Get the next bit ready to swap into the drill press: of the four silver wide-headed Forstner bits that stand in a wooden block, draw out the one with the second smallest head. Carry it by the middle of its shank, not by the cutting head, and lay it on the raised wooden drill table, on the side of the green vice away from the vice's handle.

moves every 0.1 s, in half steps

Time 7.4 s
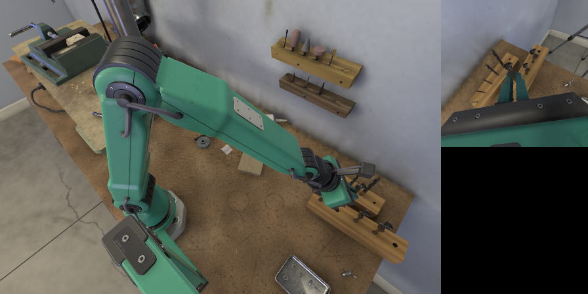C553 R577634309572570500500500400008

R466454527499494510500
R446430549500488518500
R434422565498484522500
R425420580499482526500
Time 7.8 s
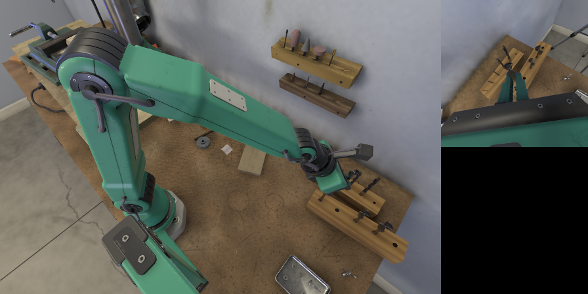C553 R570625316566575503506500400008

R420424588497478528500
R417428594497476528500
R413432597495474529500
R409436597495472529500
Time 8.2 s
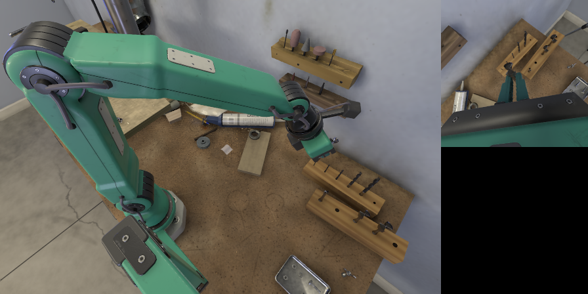C553 R556612331552585510519500402009

R405440596493472531500
R401442594491470531500
R394446593489468531500
R390448591489466531500
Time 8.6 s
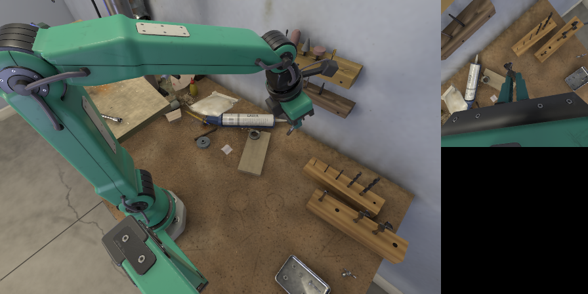C553 R540602346534593513536500407009

R388452587487466529500
R383454582485466530500
R381458574483464530500
R380460566481464528500
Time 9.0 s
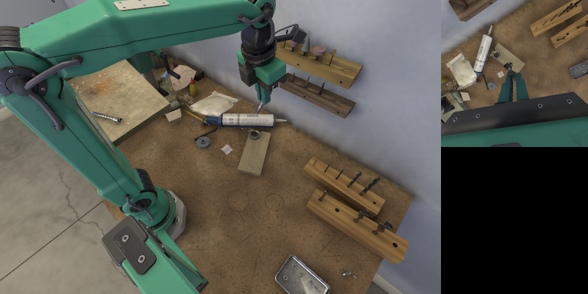C553 R521594359515598510554500416009

R379462560480464526500
R380466552478464524500
R382468544478464524500
R383472535476462522500
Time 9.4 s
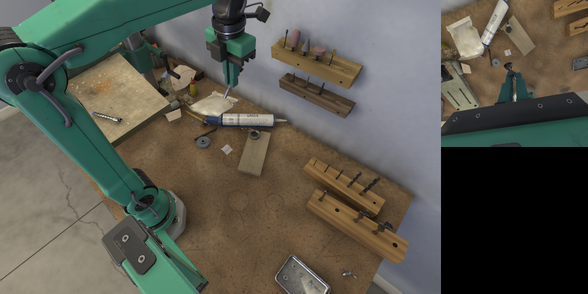C553 R500588369499600499571500429009

R384474527476462520500
R387478519474462519500
R391478511474462519500
R394482504473462517500
